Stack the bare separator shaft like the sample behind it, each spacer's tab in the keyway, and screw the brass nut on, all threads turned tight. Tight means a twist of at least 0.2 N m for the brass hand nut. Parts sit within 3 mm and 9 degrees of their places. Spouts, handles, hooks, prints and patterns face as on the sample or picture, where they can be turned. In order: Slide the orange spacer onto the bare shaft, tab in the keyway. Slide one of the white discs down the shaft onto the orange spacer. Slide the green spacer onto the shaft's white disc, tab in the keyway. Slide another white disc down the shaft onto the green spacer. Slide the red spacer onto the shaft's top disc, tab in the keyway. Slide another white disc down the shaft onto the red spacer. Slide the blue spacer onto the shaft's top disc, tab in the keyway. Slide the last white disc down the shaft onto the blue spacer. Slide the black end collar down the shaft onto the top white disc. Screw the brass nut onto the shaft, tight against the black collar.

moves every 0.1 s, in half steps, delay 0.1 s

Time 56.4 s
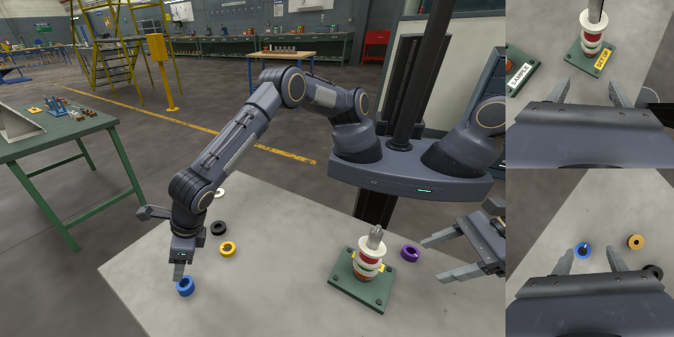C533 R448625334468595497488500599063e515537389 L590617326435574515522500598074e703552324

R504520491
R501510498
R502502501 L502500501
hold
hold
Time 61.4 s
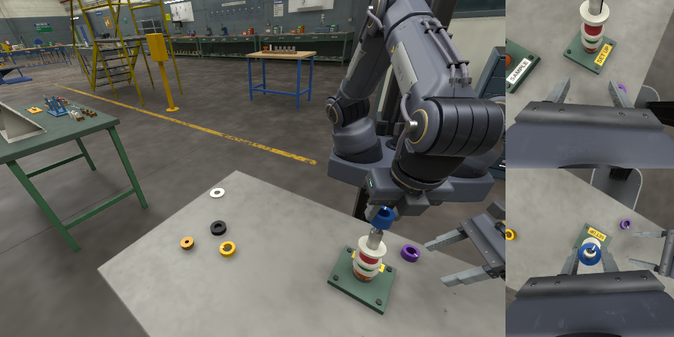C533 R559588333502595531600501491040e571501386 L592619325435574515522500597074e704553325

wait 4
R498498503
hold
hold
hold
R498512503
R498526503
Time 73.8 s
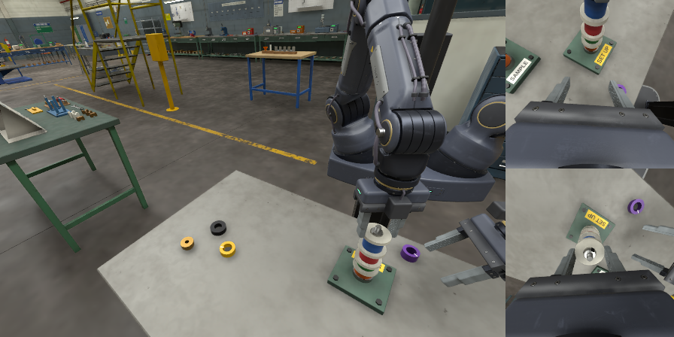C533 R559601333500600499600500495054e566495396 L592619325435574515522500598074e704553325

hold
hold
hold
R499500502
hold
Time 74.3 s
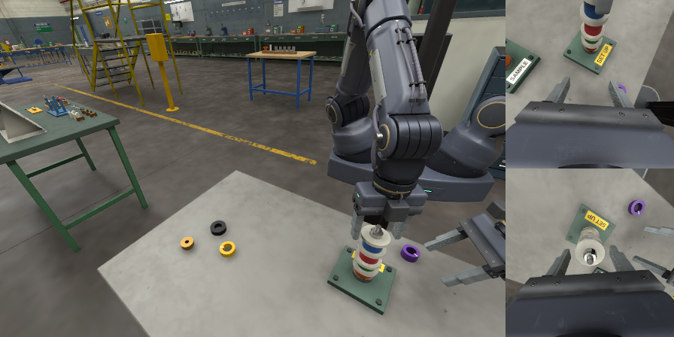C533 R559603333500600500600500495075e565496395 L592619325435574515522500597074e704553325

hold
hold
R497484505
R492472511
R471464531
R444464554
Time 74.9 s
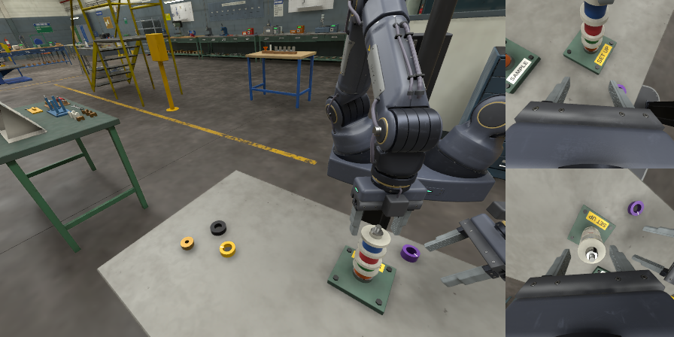C533 R558599334500600500600500495075e565495397 L592619325435574515522500597074e704553325

R419476572
R401492580500502500500
R391506580
R389514576502504501500
R388520568500504503500
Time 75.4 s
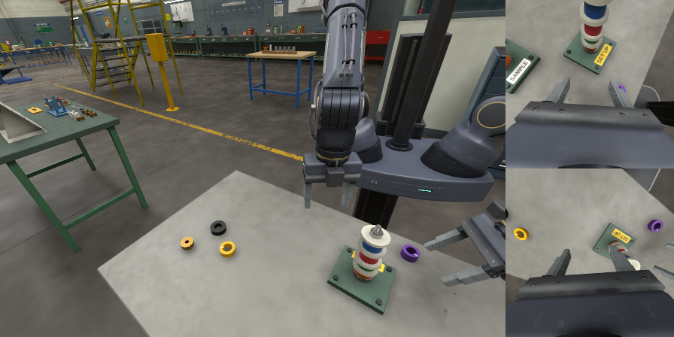C533 R534596353501600500600499494075e554490412 L591619325435574515522500597074e704553325

R387526562500504500500
R383530557500504500500
R384534552500504500500e459522485
R383538547499504502500
R381544543500504503500
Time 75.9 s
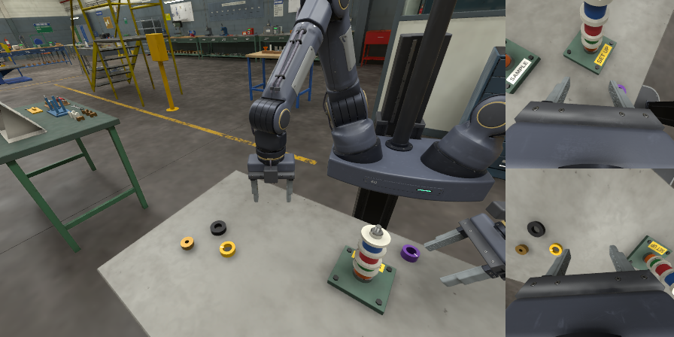C533 R504604369501600500599499490075e543493414 L591619325435574515522500598074e704553325

R383550537502504501500
R385554531500504500500
R392562524
R402570516499502502500
R427572509
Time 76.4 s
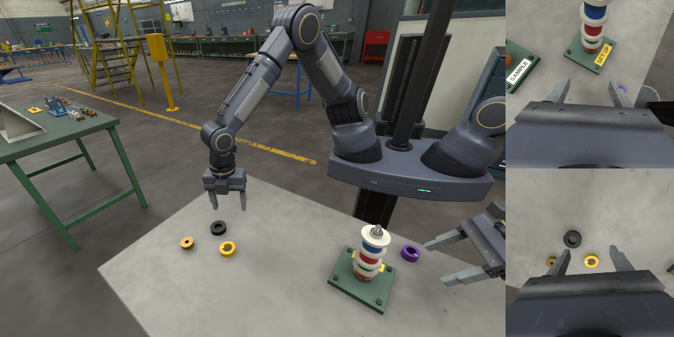C533 R473620377501600500599499487075e525507407 L591619325435574515522500598074e704553325

R453564504
R474548501
R491532499
R500514500
hold
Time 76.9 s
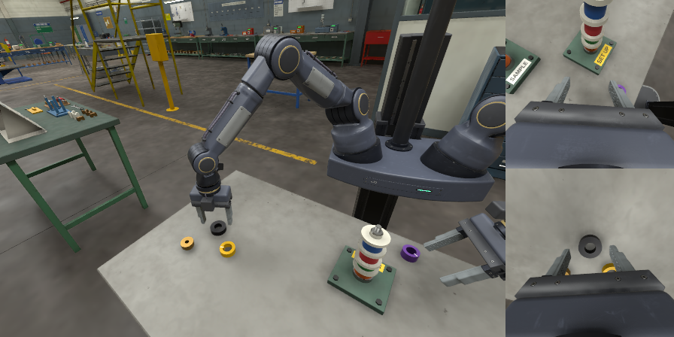C533 R463633378500600500599500486075e515521403 L591619325435574515522500598074e704553325

R502498501
hold
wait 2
R503496500
hold
hold
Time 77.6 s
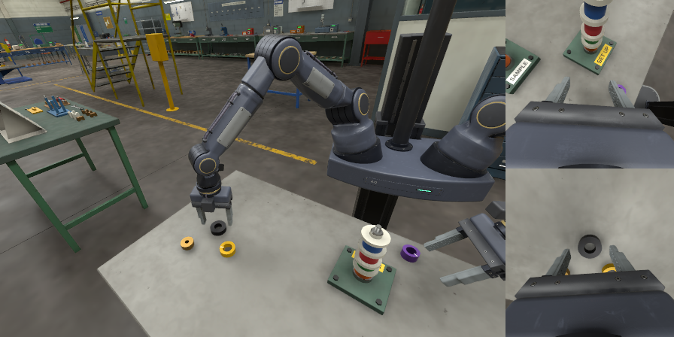C533 R464633378500600500599500486075e515521403 L591619325435574515522500597074e704553325

hold
R502512501
R502524501
R502528501
R502526501500500500468
R502516501
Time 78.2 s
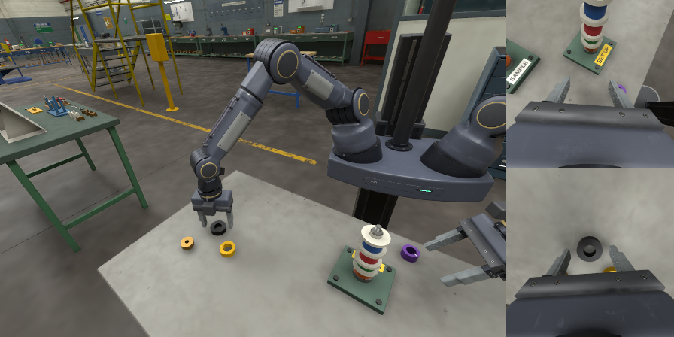C533 R464638378500600500599500486075e514523402 L591619325435574515522500598074e704553325

R502508501
hold
hold
hold
hold
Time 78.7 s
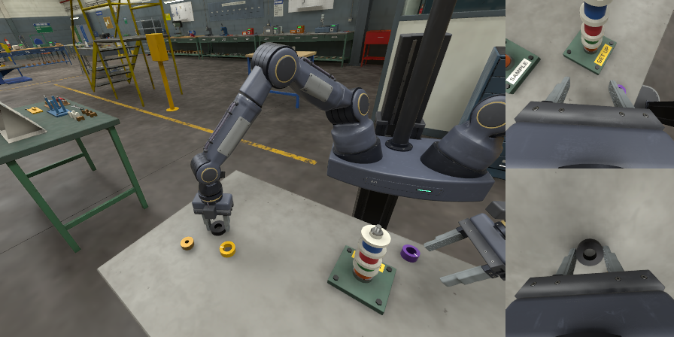C533 R464640378500600500599500486050e513525402 L591619325435574515522500597074e704553325

hold
R504484501500500500490
R508466499
R524442490
R543424481
R567416472e562434500
R587414461500498500500
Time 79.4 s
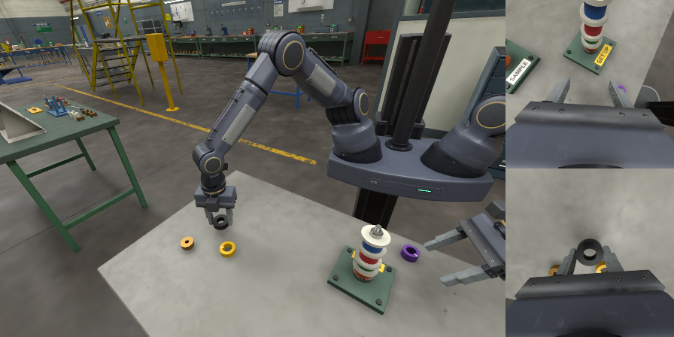C533 R468630376500600500599500486050e518517403 L591619325435574515522500597074e704553325

R599424458500496500500
R603430456500496500500
R605436452
R609440450500496500500
R612444450
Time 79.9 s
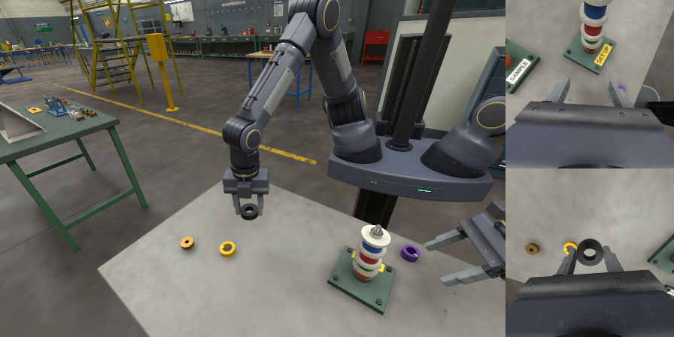C533 R493610364500600500599500489050e537500405 L591619325435574515522500597074e704553325

R608448452501496498500
R611450451
R612452450498496499500
R612456450e551486494
R615460449500496500500
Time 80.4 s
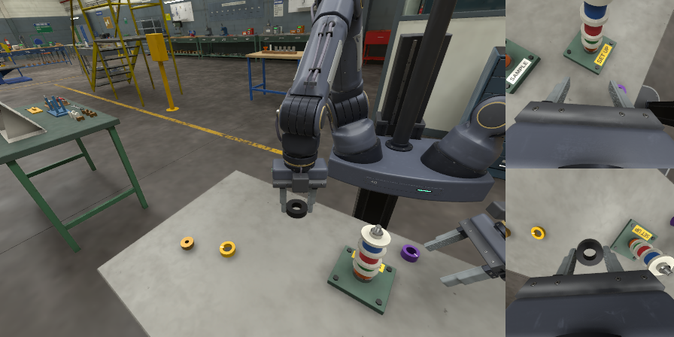C533 R523597350500600500600500492050e551493408 L591619325435574515522500597074e704553325

R615466449
R608474452500498500500
R597484456
R576494466498498499500
R550502479
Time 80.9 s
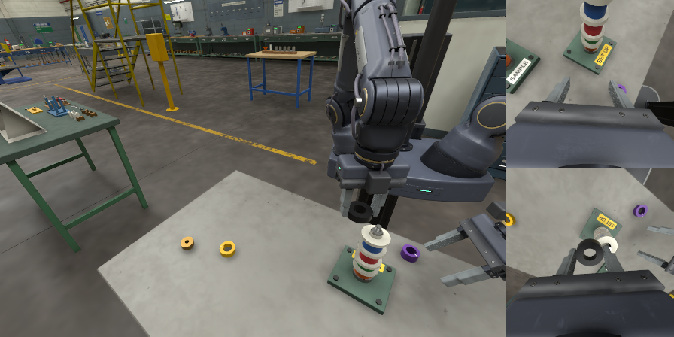C533 R552589336499600500600501494050e564491403 L591619325435574515522500597074e704553325

R530506489
R512504497
R504500501
hold
hold
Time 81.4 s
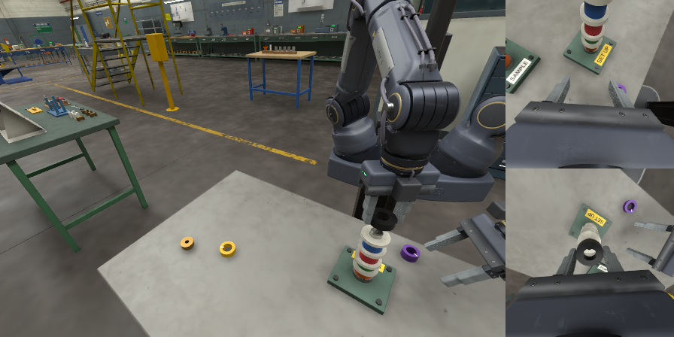C533 R560590333500600500600500495050e567492401 L591619325435574515522500597074e704553325

hold
R499498502
hold
R496498502
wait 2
R500498503
hold
R500504503
R500514503
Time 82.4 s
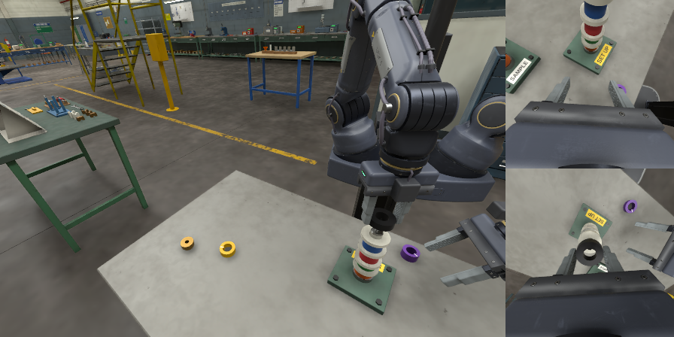C533 R559591333500600500600500495050e566492401 L592619325435574515522500597074e704553325

R500522503
R500526503
R500524503
R498522503
R498518503
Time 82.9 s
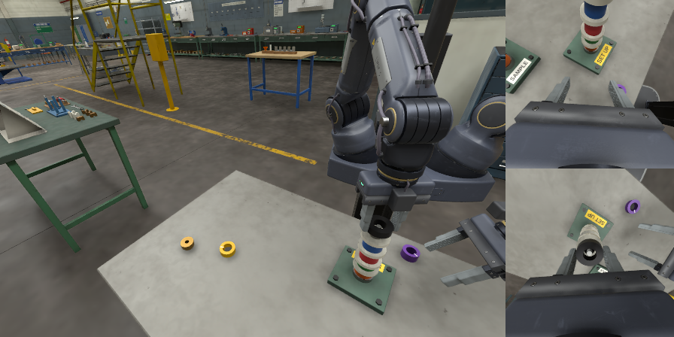C533 R559597333500600500600500495050e567494398 L591619325435574515522500598074e704553325

R500516503
R500512503500500500519
hold
hold
hold
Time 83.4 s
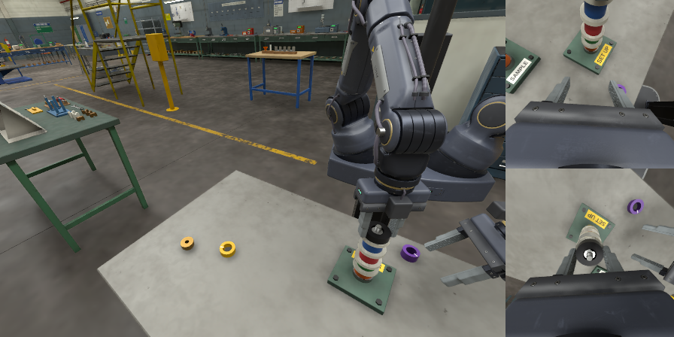C533 R559600333500600500600500495050e567495396 L592619325435574515522500598074e704553325

hold
R499500502
hold
hold
hold
R498496489
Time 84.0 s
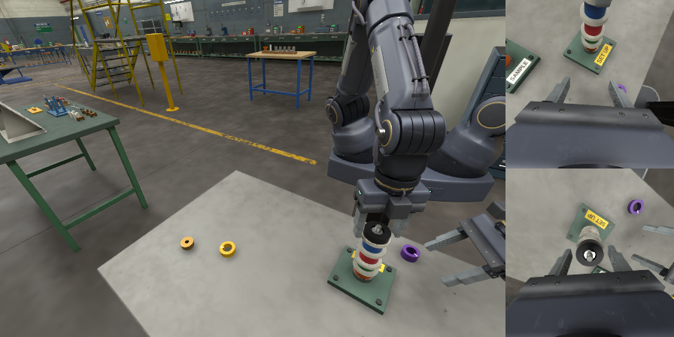C533 R559601333500600500600500495069e567495396 L592619325435574515522500597074e704553325

R494494474
R481494454
R462494443500498500500
R432500451500494500500
R406506470500486500500
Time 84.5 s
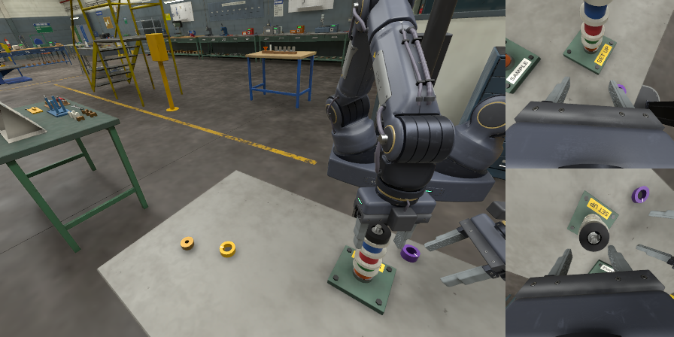C533 R555600324500600500600500495069e565499390 L592619325435574515522500598074e704553325

R386514495500476500500e446526483
R379518515498466499492e437522495
R379520529498458499500
R380522537499454502500
R384524542499454502500
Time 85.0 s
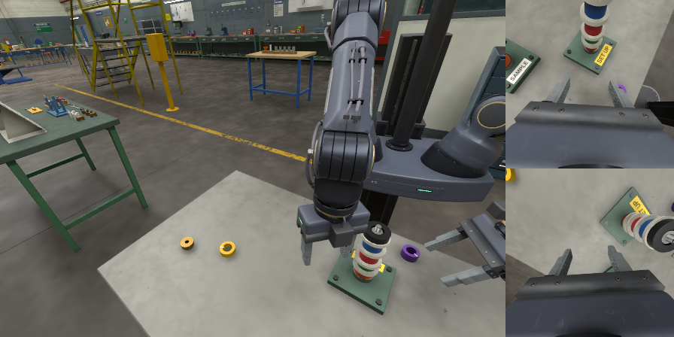C533 R526604323501600500598499520065e550506387 L591619325435574515522500598074e704553325

R390524544500456500500
R389526549500454500500
R388528553499454502500
R391528553499454502500
R393528554500454500500
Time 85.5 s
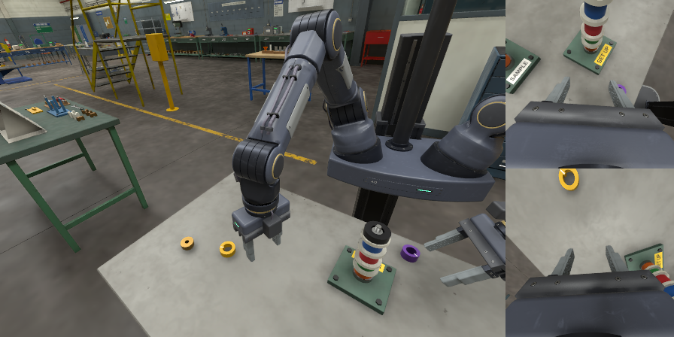C533 R496611335500600500581500558061e532512392 L591619325435574515522500598074e704553325

R392530555500454500500
R394530555499456502500
R395532558499454502500
R399534556500456500500
R398536557500464500500
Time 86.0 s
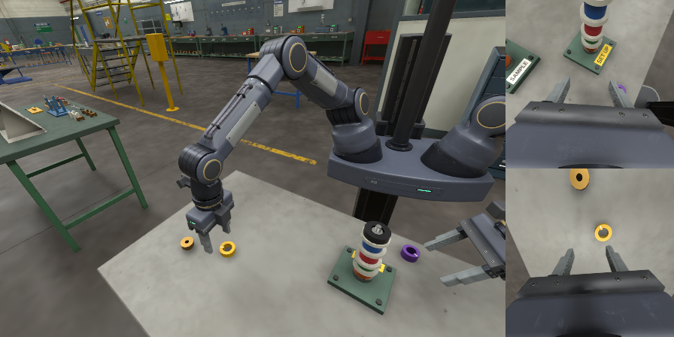C533 R467619349500600500551500586061e516523399 L591619325435574515522500598074e704553325

R406538553500474500500
R420540546499484502500
R438538535499490502500
R465528522
R485520511
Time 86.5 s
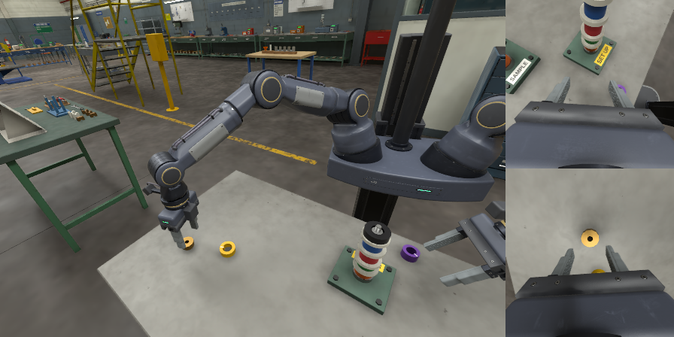C533 R444630362501600500530500595061e503541404 L591619325435574515522500598074e704553325

R497510505
hold
R502498501
hold
R503500500
R503512500
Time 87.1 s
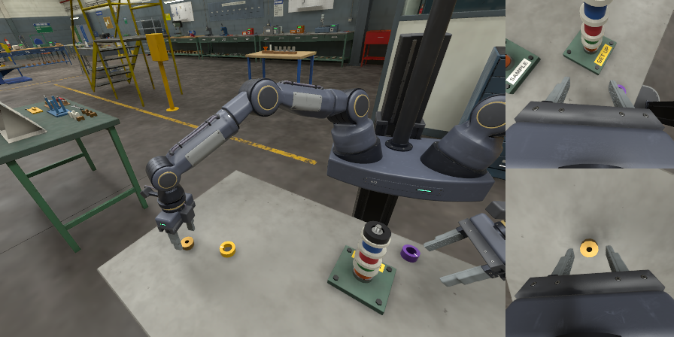C533 R442633364500600500530500595061e502544404 L591619325435574515522500597074e704553325

R503522500
R503526500
R502522501500500500468
R502516501
R502508501
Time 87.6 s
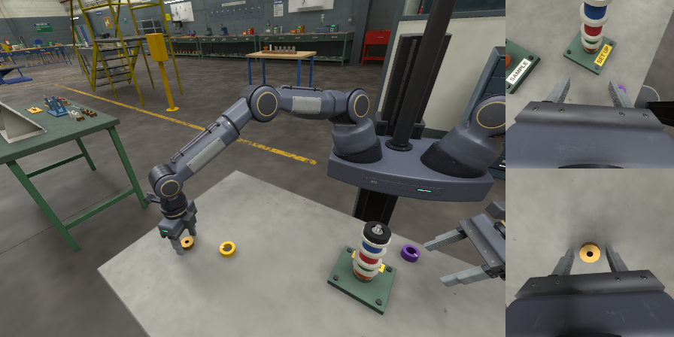C533 R442639363501600500530500595061e502548403 L591619325435574515522500598074e704553325

hold
hold
hold
hold
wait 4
R504496501
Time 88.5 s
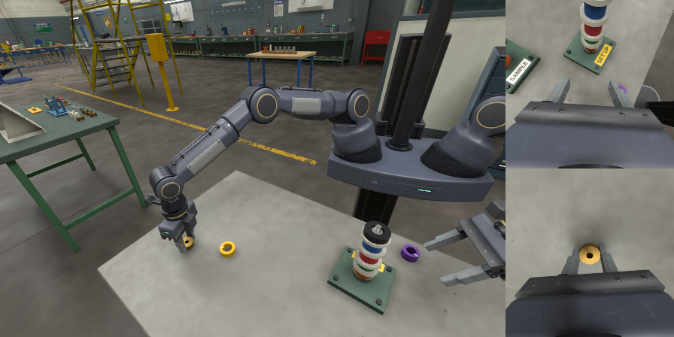C533 R442640363501600500530500595037e501549403 L591619325435574515522500597074e704553325

hold
hold
hold
R504484501
R510468500
R525446496499498502500
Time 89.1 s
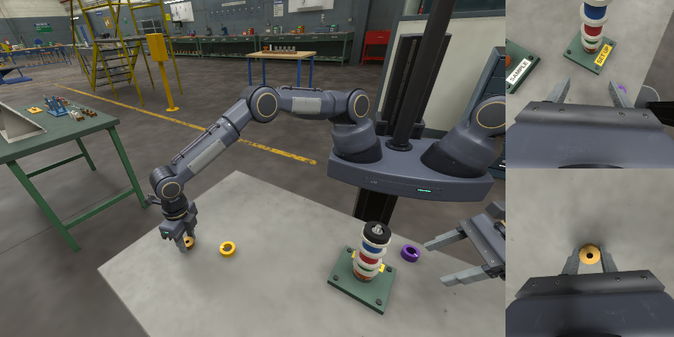C533 R442639363501600500530500595037e502548403 L591619325435575515522500597074e704553325

R543432491500494500500
R569422483500484500500e539410501
R588426479500474500500
R599430478500464500500
R602438477501458498500
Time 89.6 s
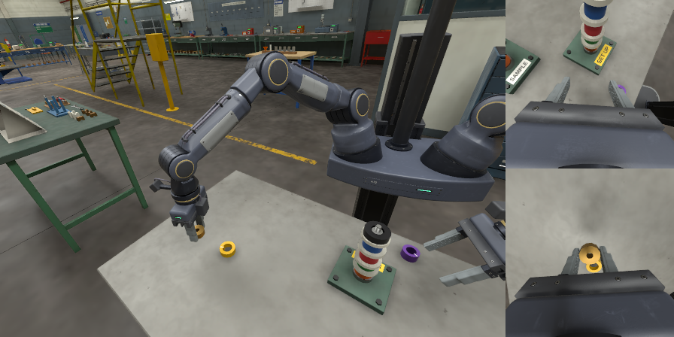C533 R456622360500600500519500598037e510527405 L591619325435574515522500597074e704553325

R603444476501454498500
R606446475500452500500
R606452475500454500500
R606454475501454498500
R607456473501452498500
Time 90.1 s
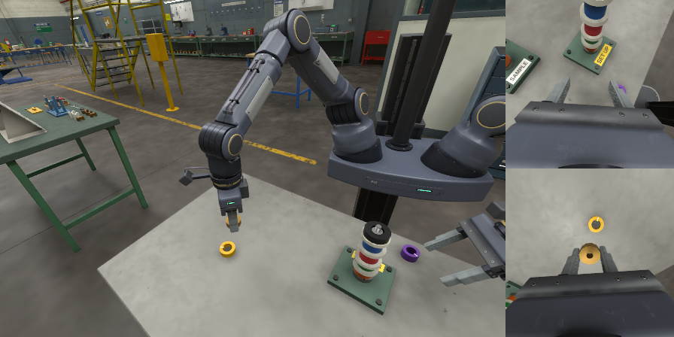C533 R483608353499600500478500597037e522509409 L591619325435574515522500597074e704553325

R609456475500452500500
R609460475500454500500
R612460474498452499500
R606464475501454498500
R610466473501454498500
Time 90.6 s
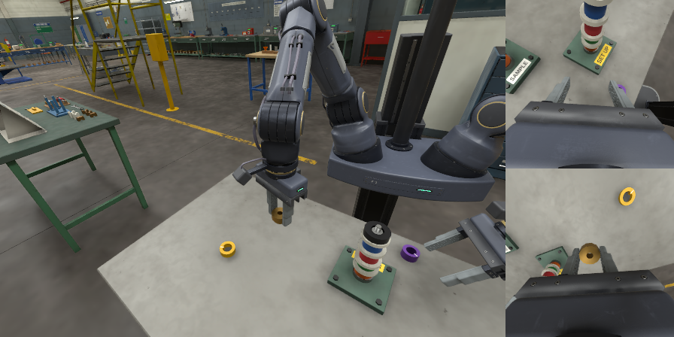C533 R512597345500600500438500579037e531501412 L591619325435574515522500597074e704553325

R610470473500454500500
R612472474498456499500
R612474474498462499500
R605480477500472500500e533496472
R594490479500482500500
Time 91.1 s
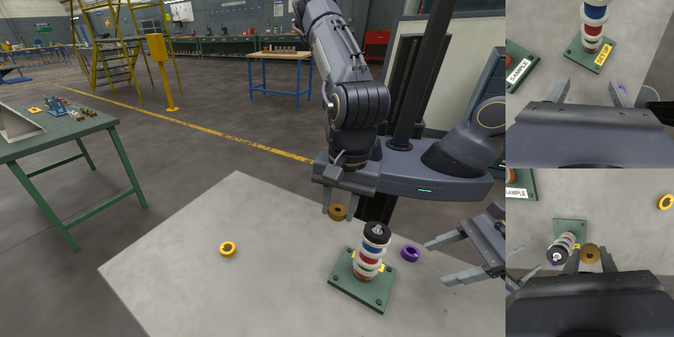C533 R541590337500600500412500548037e537498409 L591619325435574515522500597074e704553325

R573498483501490498500
R551504490
R528506495
R513504499
hold
